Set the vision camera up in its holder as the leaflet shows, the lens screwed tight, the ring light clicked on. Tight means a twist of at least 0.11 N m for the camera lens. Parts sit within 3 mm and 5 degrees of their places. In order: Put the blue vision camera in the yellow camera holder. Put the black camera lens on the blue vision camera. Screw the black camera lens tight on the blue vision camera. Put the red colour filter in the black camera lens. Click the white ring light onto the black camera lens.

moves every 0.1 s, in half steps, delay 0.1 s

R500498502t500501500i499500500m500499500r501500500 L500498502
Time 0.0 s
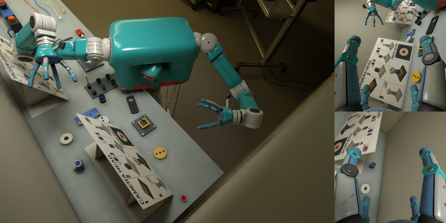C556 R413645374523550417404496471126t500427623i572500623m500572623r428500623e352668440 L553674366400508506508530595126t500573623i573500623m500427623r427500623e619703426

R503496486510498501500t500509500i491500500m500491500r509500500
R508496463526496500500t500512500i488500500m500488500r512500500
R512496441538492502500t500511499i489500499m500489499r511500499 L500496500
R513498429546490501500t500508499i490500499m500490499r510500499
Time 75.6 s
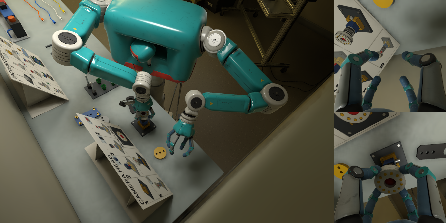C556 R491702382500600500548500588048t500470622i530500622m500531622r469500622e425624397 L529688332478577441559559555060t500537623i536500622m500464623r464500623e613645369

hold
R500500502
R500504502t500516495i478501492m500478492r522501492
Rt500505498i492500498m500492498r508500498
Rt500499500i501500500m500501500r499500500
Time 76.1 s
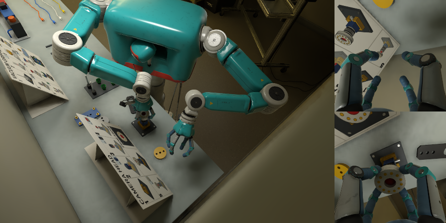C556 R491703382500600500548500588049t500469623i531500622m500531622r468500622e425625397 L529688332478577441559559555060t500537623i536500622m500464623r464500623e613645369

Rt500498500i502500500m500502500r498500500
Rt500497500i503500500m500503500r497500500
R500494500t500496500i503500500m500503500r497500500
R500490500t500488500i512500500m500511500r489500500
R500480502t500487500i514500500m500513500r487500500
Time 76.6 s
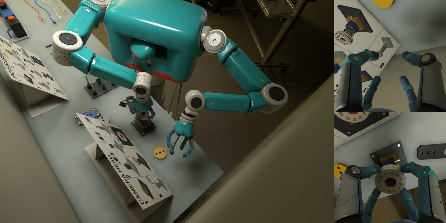C556 R491702382500600500548500588058t500464623i535500623m500536623r464500623e425624397 L529688332478577441559559555060t500537623i536500622m500464623r464500623e613645369

R498470502498500500500t500490500m500511500
R488456499492498499500t500495500r494500500
R476442494486494495500i503500500
R461432489476488494500
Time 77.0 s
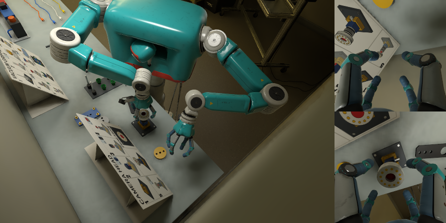C556 R489695382501600496547503588082t500452623i547500623m500547623r452500623e420618398 L529688332478577441559559555060t500537623i536500622m500464623r464500623e613645369

R451428485465484492500
R447428485459482491500
R445428486459482491500
R447432485462484495500
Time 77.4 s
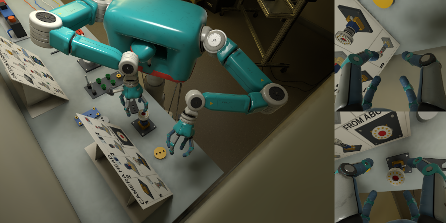C556 R478681378509595471537524590083t500452623i548500623m500548623r452500623e404607406 L529688332478577441559559555060t500537623i536500622m500464623r464500623e613645369

R453438485464486496500e439464544
R463450488472490498500e452472537
R474466494480492497500e466484528
R488480497490496499500e483496513
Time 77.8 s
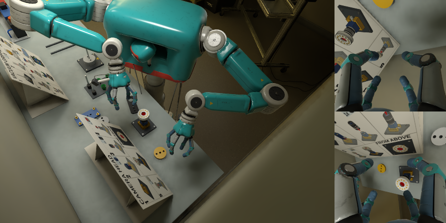C556 R469669375515586451529544585083t500452623i548500623m500548623r452500623e393601414 L529688332478577440559559555060t500537623i536500622m500464623r464500623e613645369

Re492498505
R500496500
hold
hold
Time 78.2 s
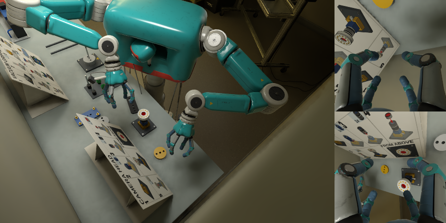C556 R468668374516584448528546584083t500452623i548500623m500548623r452500623e392601414 L529688332478577441559559555060t500537623i536500622m500464623r464500623e613645369

hold
hold
hold
hold
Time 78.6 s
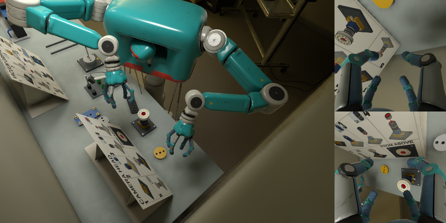C556 R468668374516584448528546584083t500452623i548500623m500548623r452500623e392601414 L529688332478577441559559555060t500537623i536500622m500464623r464500623e613645369

hold
hold
hold
hold
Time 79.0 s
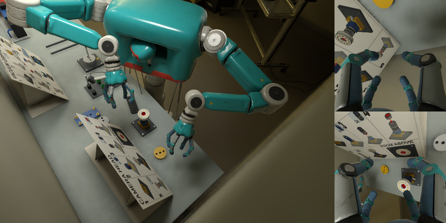C556 R468668374516584448529546584083t500452623i548500623m500548623r452500623e392601414 L529688332478577441559559555060t500537623i536500622m500464623r464500623e613645369

done
